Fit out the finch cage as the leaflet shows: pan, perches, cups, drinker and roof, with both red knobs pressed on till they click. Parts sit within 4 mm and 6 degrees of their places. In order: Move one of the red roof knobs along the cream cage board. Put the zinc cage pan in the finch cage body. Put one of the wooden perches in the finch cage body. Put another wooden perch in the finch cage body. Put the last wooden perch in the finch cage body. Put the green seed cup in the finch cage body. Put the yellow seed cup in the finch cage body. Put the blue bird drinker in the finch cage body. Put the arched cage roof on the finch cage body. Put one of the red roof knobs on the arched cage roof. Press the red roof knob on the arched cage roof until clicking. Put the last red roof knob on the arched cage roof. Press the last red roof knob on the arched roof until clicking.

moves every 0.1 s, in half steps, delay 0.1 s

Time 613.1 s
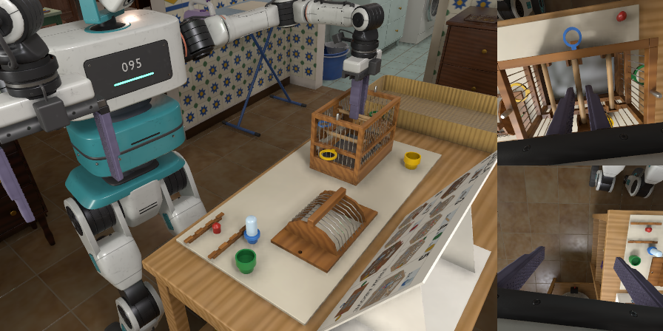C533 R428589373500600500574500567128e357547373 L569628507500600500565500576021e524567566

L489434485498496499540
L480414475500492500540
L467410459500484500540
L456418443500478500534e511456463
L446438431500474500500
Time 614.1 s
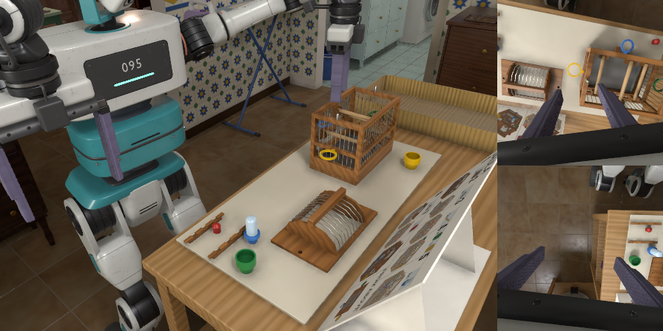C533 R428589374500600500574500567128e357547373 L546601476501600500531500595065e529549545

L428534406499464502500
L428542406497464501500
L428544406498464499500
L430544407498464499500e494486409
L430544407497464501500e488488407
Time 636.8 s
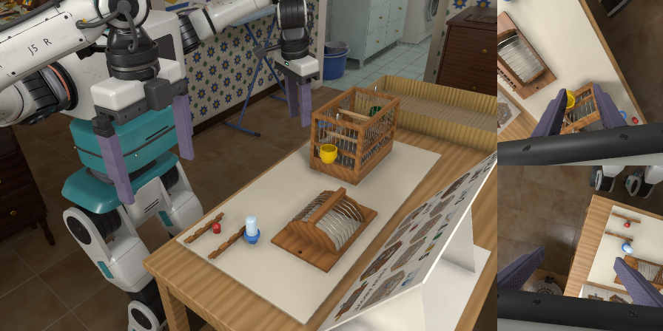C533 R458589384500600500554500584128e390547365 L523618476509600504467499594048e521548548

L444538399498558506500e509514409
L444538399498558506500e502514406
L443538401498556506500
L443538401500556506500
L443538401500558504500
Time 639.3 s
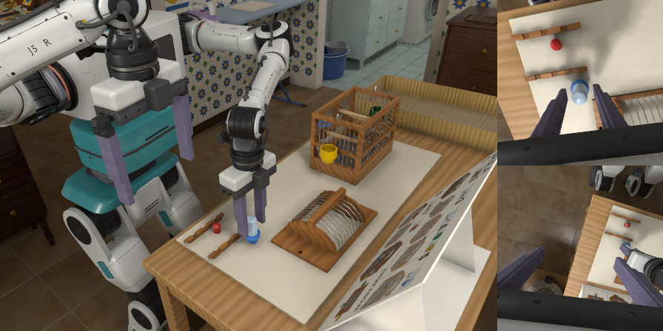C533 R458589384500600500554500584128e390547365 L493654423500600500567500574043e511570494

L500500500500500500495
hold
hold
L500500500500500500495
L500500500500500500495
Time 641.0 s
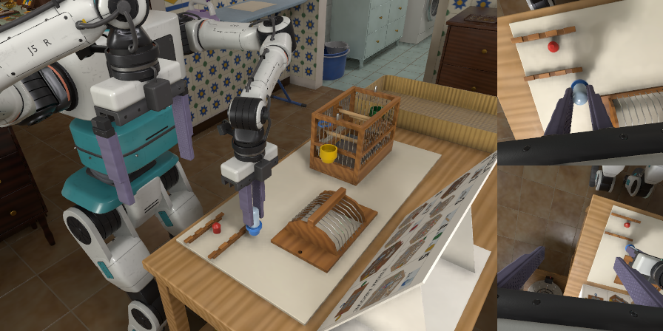C533 R458589384500600500554500584128e390547365 L496644428500600499567500574025e515564500

L542428573e529454577
L548434584
L552438590
L551440592
L551440592e512476598
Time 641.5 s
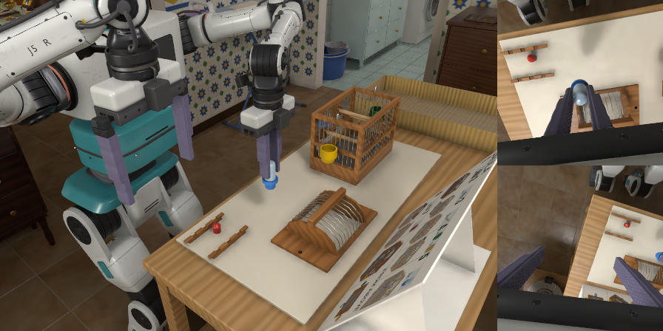C533 R458589384500600500554500584128e390547365 L509626451500600500566500575025e522555525

L553440593502498501500e505478595
L553440593e498482594
L554442591e493488590
L554442591e489492584
L555444594e486498581
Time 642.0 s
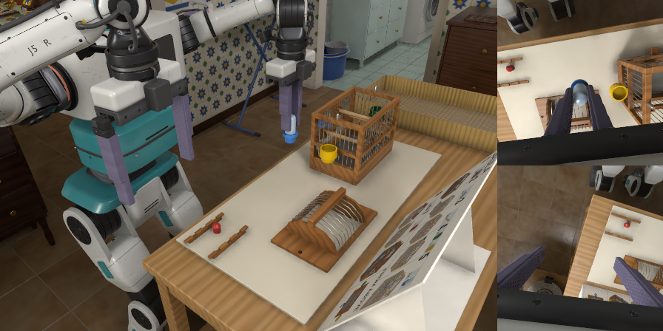C533 R458589384500600500554500584128e390547365 L522611473500600499566501575025e521551551

L555448594e482498575
L557458594
L556468596
L557482599500498500500
L559498600
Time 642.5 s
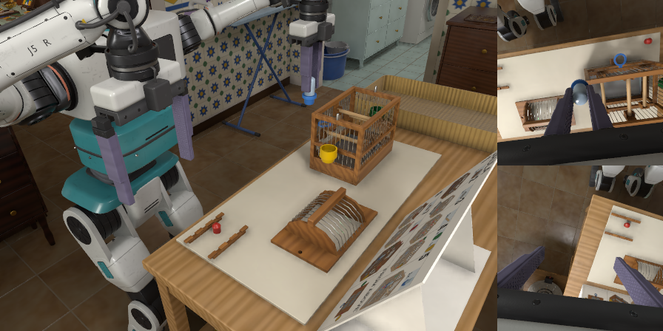C533 R458589384500600500554500584128e390547365 L538599502499600499565501576025e516553571

L556514596
L550524585503498499500e479522546
L535522562e482512534
L524514538
L510508517
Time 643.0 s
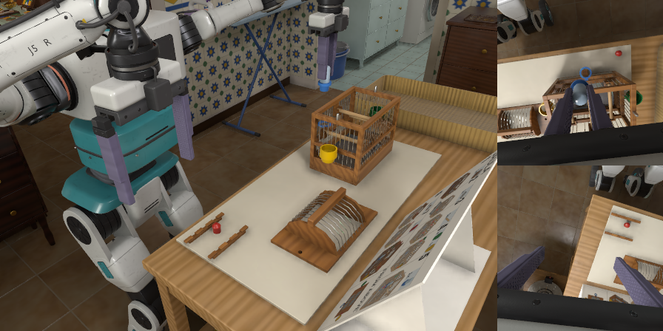C533 R458589384500600500554500584128e390547365 L549603521499600500564501576025e511559582

L502504505
L500500500
hold
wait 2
L501506498
L501516498
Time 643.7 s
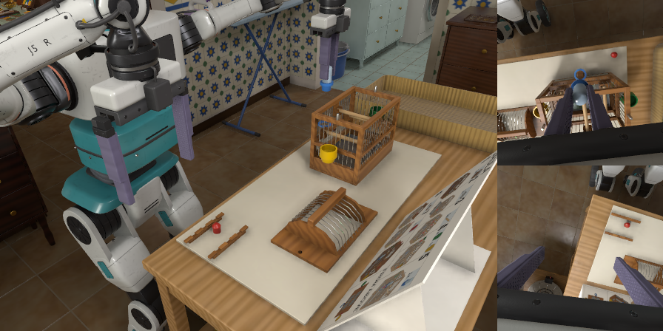C533 R458589384500600500554500584128e390547365 L550604522500600500564500576025e511559582

L500542500
L500566500498502499500
L502582501
L500586500
L500580500
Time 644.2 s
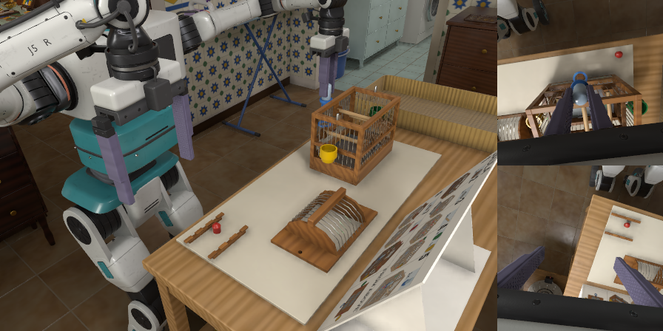C533 R458589384500600500554500584128e390547365 L550624522500600500565500576025e510565585

L500566500
L500548500
L500534500
L500522500
L500514500500500500515
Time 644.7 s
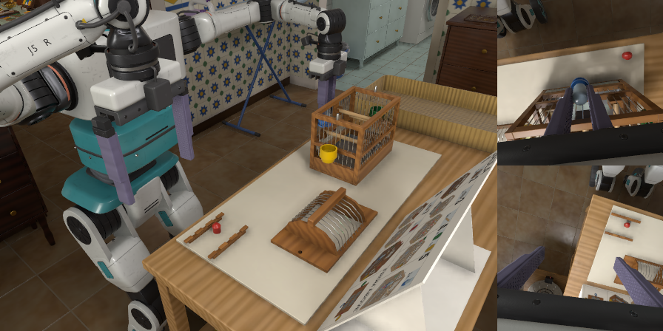C533 R458589384500600500554500584128e390547365 L550635522500600500565500576025e509568586

hold
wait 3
L500500500
hold
hold
L500482500
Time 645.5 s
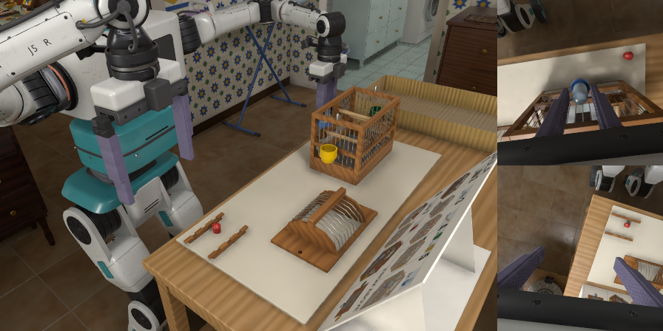C533 R458589384500600500554500584128e390547365 L550635522500600499565500576040e509569586

L500460496e502482494
L498426488503504499500
L496402479503510499500
L492398460500520500500
L492406441500530500500
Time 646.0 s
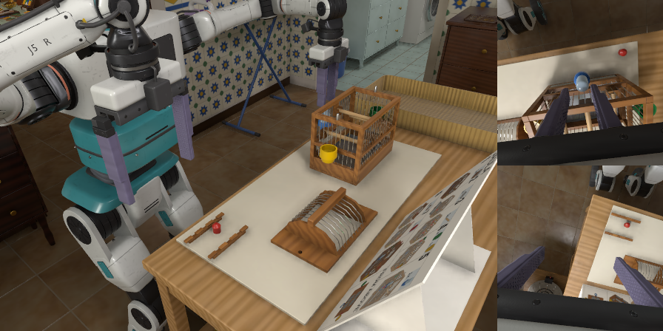C533 R458589384500600500554500584128e390547365 L549618519501600500569499572040e512562581

L489424420502540501500e528452431
L486442401502548501500
L485462388500554500500
L484482381500558500500
L484502381500560500500
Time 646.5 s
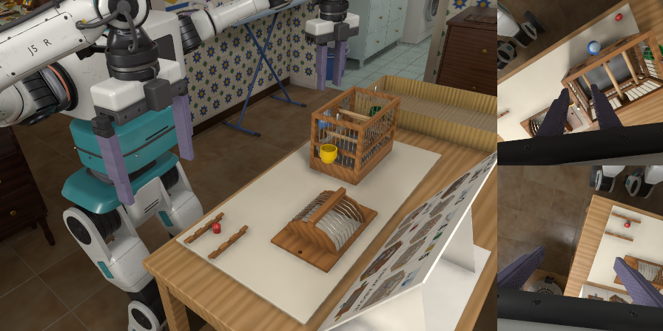C533 R458589384500600500554500584128e390547365 L546601494500600501593499536040e520552558

L484518381500558500500
L485536384498556499500e511504403
L485552388497556501500e505512407
L485566393497554501500e501522408
L487572395498552499500
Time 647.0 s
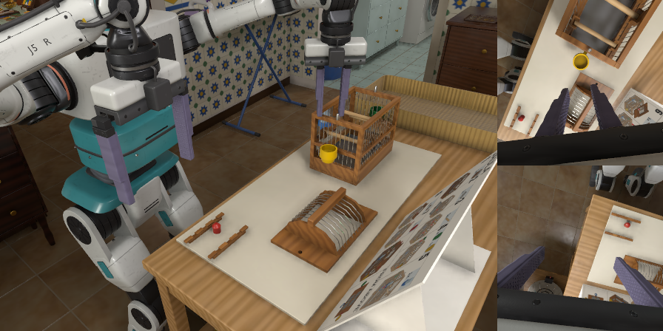C533 R458589384500600500554500584128e390547365 L541612459499600501598501478040e523554530

L488574398499550497500
L488572402498548499500
L491568416498542499500
L493560432498534499500
L497544455498522499500
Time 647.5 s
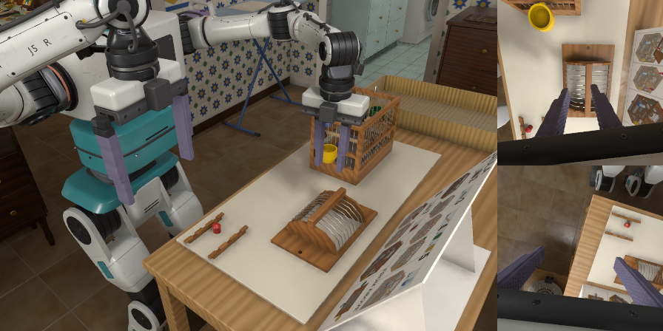C533 R458589383500600500554500584128e390547365 L538629436499600501582501442040e518565506

L500526474499512497500
L503512488499506497500
L500504496498502499500
hold
hold
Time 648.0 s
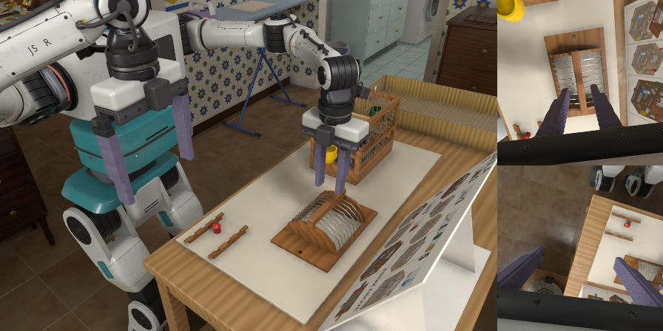C533 R458589384500600500554500584128e390547365 L537634431500600501576500435040e517567503

L500508500
L500518500
L499532502e502510505
L499542502e502514505
L500548500e500520504
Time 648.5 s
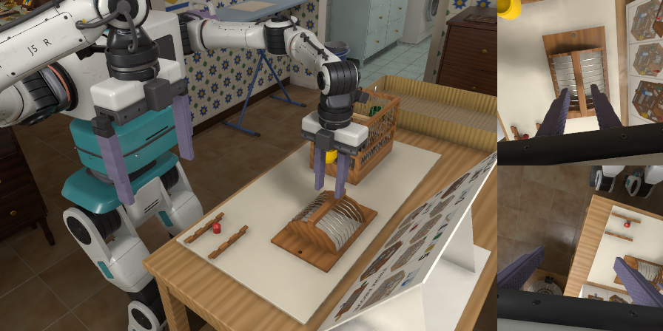C533 R458589384500600500554500584128e390547365 L537639431500600500576500435040e517569503

L500548500
L501534498
L501520498498500499460
L500510500
hold
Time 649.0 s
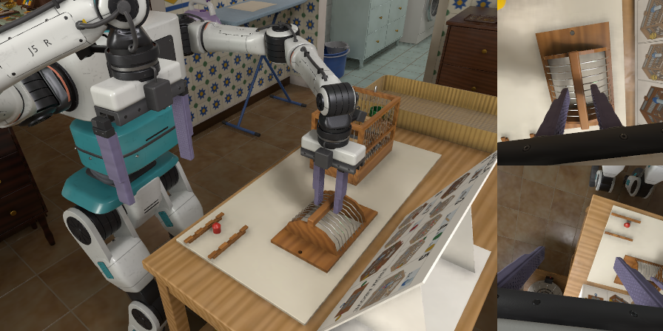C533 R458589384500600500554500584128e390547365 L537648431500600500576500435040e517573503

L500500500
hold
hold
hold
hold
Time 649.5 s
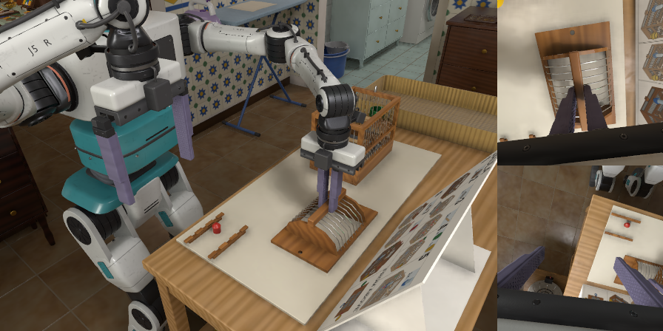C533 R458589384500600500554500584128e390547365 L537648431500600500576500435016e517573503

L500498500
L500482500
L501460503
L501428503
L502400505e498448504
L504382510e497438507
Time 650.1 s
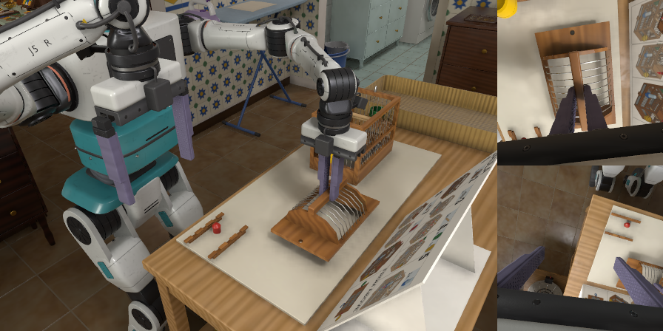C533 R458589384500600500554500584128e390547365 L538631432501600500576499435016e517566505

L507378516e494440509
L512384529e497444514
L518388542e499446523
L524398557e504452538
L530410570e506458548
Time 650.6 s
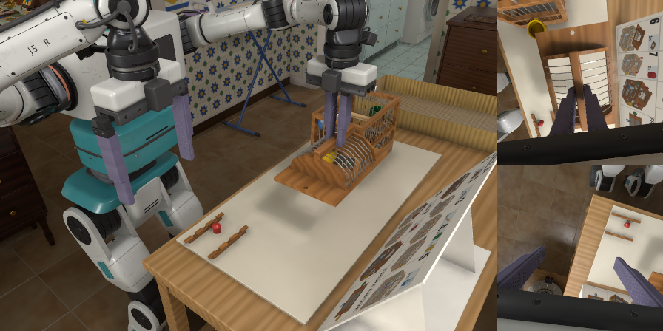C533 R458589384500600500554500584128e390547365 L542603441501600500576499435016e517551511

L535430583
L540448594
L544468604
L546482609e513496585
L549494613e510502586
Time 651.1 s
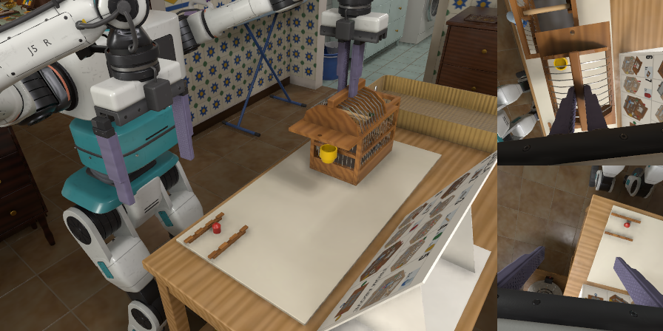C533 R458589384500600500554500584128e390547365 L553591468501600499576499435016e520547532

L548500615e507510585
L548504615e502512579
L548506610e496512574
L542514597
L534522581
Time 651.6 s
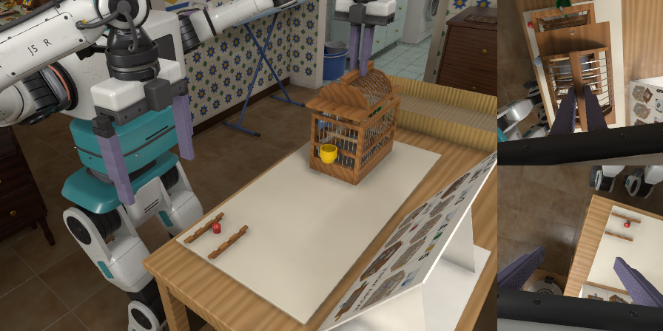C533 R458589384500600500554500584128e390547365 L566593500500600499576499435016e521550553

L524522557
L514514536
L507506516
hold
hold
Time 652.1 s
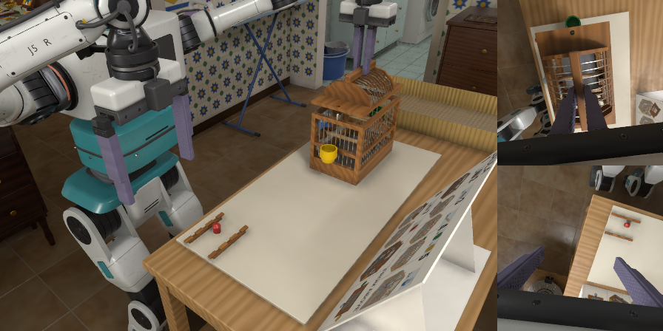C533 R458589384500600500554500584128e390547365 L569596506500600500576500435016e520553559

hold
L500502500
L501506498
L501514498499500502500
L499520497
L498524499
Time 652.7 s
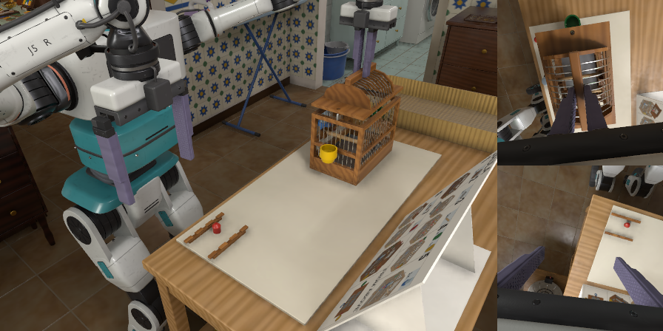C533 R458589384500600500554500584128e390547365 L569599506500600500576500435016e521555559

L500522500
L500516500
L500510500500500500519
L500504500
hold
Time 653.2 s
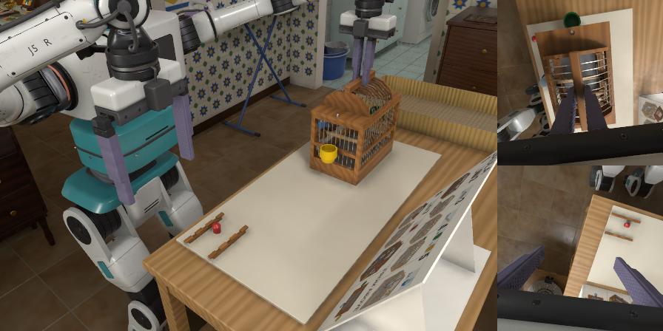C533 R458589384500600500554500584128e390547365 L569603506500600500576500435026e521557560

hold
hold
hold
L498488504502498501500
L497472512502496501505
L497454529500492500500
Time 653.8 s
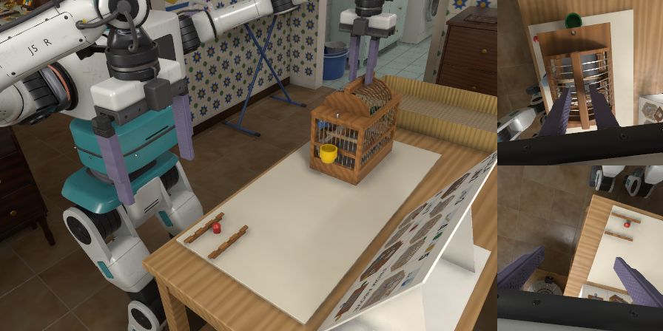C533 R458589384500600500554500584128e390547365 L569600507500600500577501436035e521555560

L495446550500486500500e485478526
L492454572500478500500e479482546
L490474589500474500500e472490562
L488504599500470500500e470508574
L487532601502470501500e469528576
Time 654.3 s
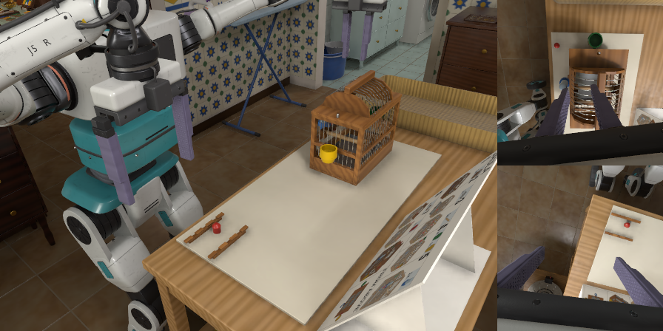C533 R458589384500600500554500584128e390547365 L566592527500600500589500454040e514553573

L490556593502472501500e469540571
L491574581500476500500e467544566
L493590564500482500500
L495600550502486501500
L496608535502490501500
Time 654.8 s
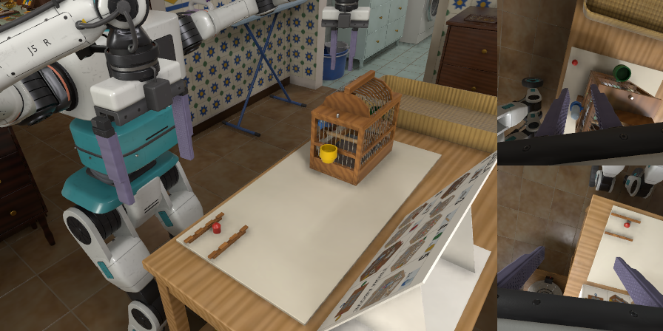C533 R458589384500600500554500584128e390547365 L564616548500600501596500474040e506565590

L497614524500492500500
L497614518500494500500
L498610516500496500500
L499598513500496500500
L498582510
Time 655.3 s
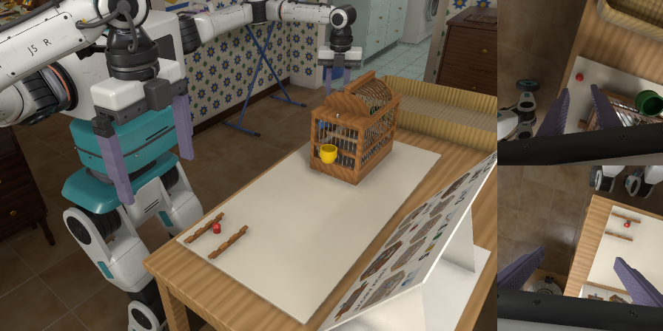C533 R458589384500600500554500584128e390547365 L563643553499600501598501478040e502572595

L500556506
L500534504
L499516502
hold
hold
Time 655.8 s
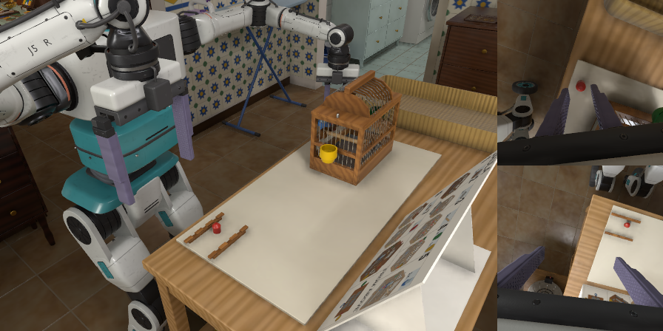C533 R458589384500600500554500584128e390547365 L563652554499600501598501479040e502573595

hold
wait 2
L503504499498498499500
L503512499
L500524500
L501534498
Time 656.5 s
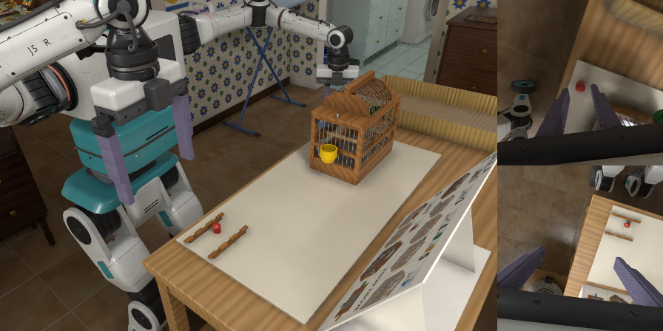C533 R458589384500600500554500584128e390547365 L563654554500600500598500479040e502574595

L501540498
L503538499
L500526500
L500516500498500499461
L500508500
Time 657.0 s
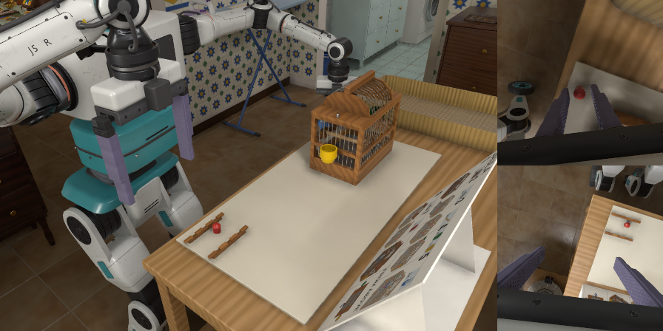C533 R458589384500600500554500584128e390547365 L564663553500600500598500479040e503575593

hold
hold
hold
hold
L500496500
L501484498
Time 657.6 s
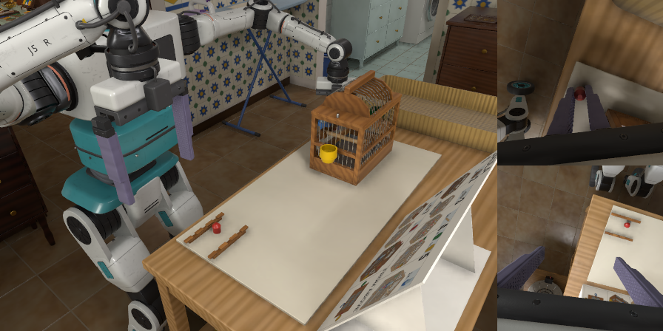C533 R458589384500600500554500584128e390547365 L564663553500600499598500479020e503575594

L499464497
L498432495
L499406493
L498390488502500501500e497482501
L496384483e503476493
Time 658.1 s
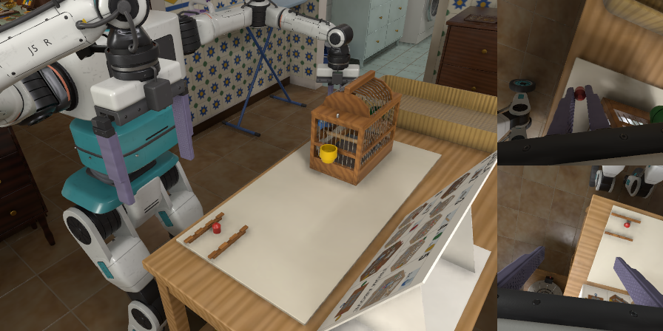C533 R458589384500600500554500584128e390547365 L563643552501600499598499480020e501572595

L496382479
L495384474
L494388463
L492394451500502500500
L488404439e527458459
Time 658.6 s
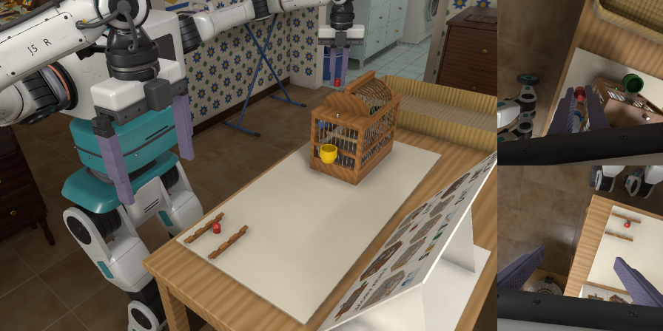C533 R458589384500600500554500584128e390547365 L562614544500600500598499479020e506565590

L486414427500502500500
L485426414
L484438403499502502500
L481452393499504502500
L481464388500504500500e524454426
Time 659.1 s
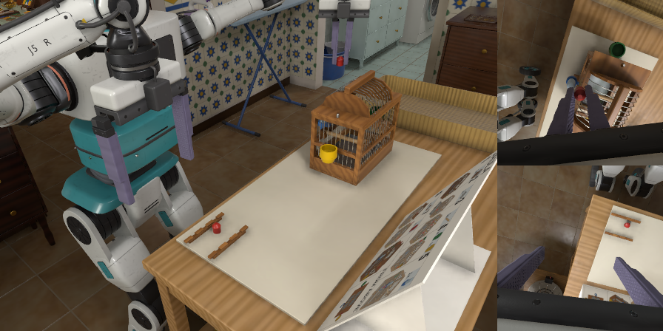C533 R458589384500600500554500584128e390547365 L557592519500600500597500477020e515554573

L481478388e517452427
L481490393498502499500e514464428
L483516404
L486542419500502500500
L491564438
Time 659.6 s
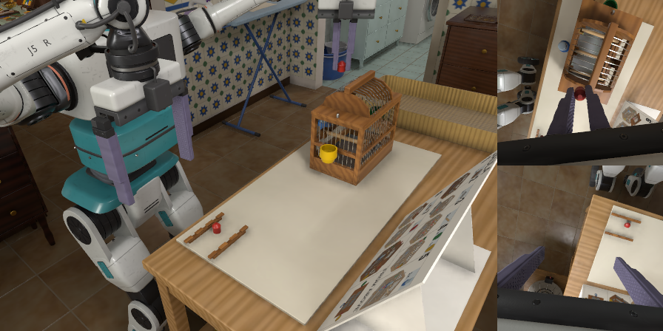C533 R458589384500600500554500584128e390547365 L553593491500600500597500475020e519547555

L493574458498502499500
L496564477
L499544491e503512503
L499522497
hold
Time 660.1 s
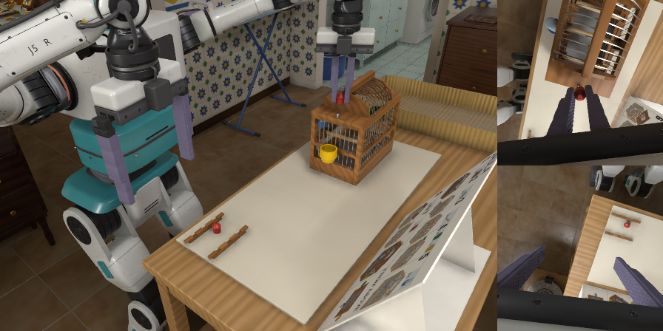C533 R458589384500600500554500584128e390547365 L552607485500600500597500474020e521552553

hold
hold
L499504502
L499510502
L499518502502502501500
L499524502
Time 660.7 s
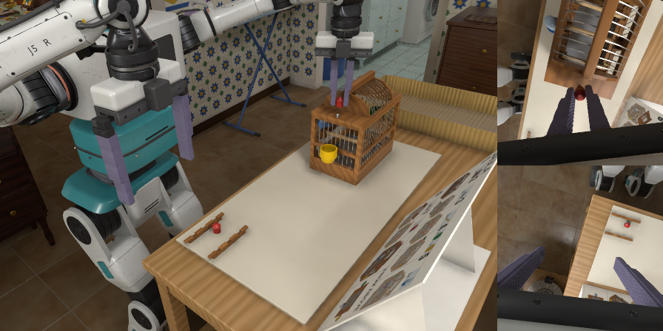C533 R458589384500600500554500584128e390547365 L552609485500600500597500474020e521552553

L498526499
L500526500
L500520500
L500512500499500502510
hold
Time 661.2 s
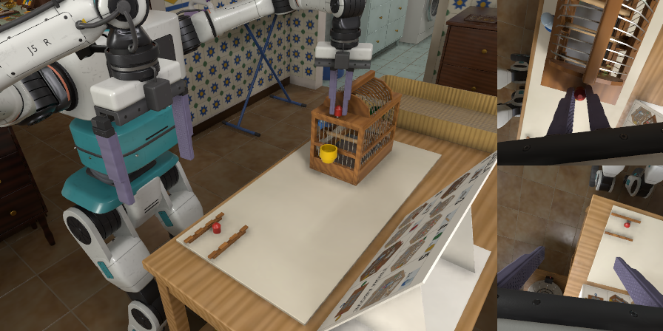C533 R458589384500600500554500584128e390547365 L551615485500600500596500473020e522555554

hold
hold
hold
hold
hold
L500494500
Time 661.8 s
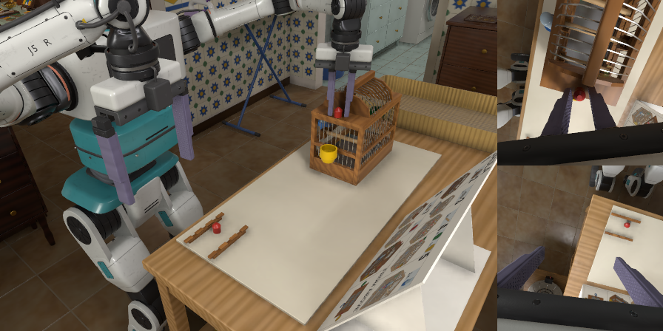C533 R458589384500600500554500584128e390547365 L551615485499600500596501473030e522555554

L500486500
L500476500
L500472500
L500476500
L500482500
